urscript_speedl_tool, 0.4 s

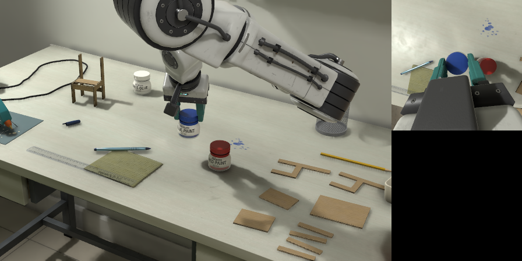R -3 664 1350, 7 88 48, 99 0 -15, 45. Camera 783, 1 47 89, 100 -2 0

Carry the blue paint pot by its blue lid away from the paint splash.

speedl(in_tool([-0.216, 0.023, -0.070, 0.03, 0.00, -0.03]), a=5)
rq_move(159)
